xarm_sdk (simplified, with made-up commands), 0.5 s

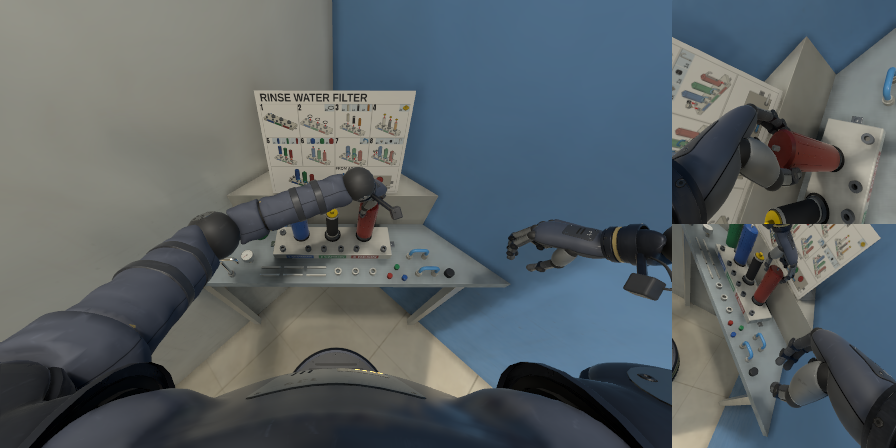R 343 -418 283, 0 0 -100, 79 61 0, 25, tips 15 27 125, 23 66 126, 7 67 126, -10 41 66, -21 39 60. L 566 -104 193, 11 12 -99, -76 65 -1, 50, tips 15 -13 124, 24 -79 125, 7 -78 125, -10 -42 56, -22 -42 51. Base. Head 0 55. Camera 122 -1 737, 57 0 -82, 0 -100 0
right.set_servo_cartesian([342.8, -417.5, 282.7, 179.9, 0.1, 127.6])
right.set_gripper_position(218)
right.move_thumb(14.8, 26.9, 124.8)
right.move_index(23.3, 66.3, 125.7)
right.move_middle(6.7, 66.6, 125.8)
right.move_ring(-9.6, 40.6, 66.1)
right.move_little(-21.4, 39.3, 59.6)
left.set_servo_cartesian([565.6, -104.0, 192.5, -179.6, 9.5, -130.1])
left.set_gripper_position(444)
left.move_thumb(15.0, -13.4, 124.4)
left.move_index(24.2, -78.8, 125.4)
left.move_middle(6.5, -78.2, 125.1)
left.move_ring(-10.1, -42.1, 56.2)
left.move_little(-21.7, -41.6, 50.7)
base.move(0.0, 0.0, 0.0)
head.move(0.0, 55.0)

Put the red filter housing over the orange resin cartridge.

right.set_servo_cartesian([342.8, -417.4, 282.8, 179.9, 0.1, 127.6])
right.move_thumb(14.9, 26.8, 124.8)
right.move_index(23.1, 66.9, 125.7)
right.move_middle(6.7, 67.1, 125.8)
right.move_ring(-9.6, 40.7, 65.8)
right.move_little(-21.2, 39.3, 59.7)
left.set_servo_cartesian([565.2, -104.4, 187.1, -179.6, 9.5, -130.1])
left.set_gripper_position(316)
left.move_thumb(16.0, -36.0, 120.2)
left.move_index(22.8, -67.0, 123.2)
left.move_middle(6.3, -66.3, 122.1)
left.move_ring(-10.6, -41.6, 56.9)
left.move_little(-21.3, -41.6, 50.6)
